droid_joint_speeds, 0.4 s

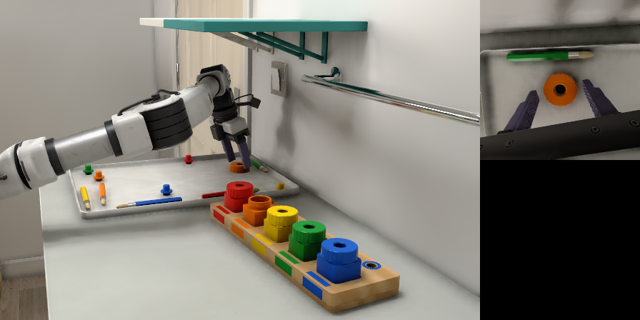R joints 14 105 -89 75 -90 84 51, 854 258 34, 30 5 -95, 18 -98 1, 70. Torso joints 532. Base. Camera 355 -1025 402, 35 90 -26, 93 -36 1

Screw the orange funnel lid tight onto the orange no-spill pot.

[0.01, -0.02, -0.02, 0.02, -0.02, -0.03, 0.01, 0.36, 0.000, 0.000, 0.000, 0.000]
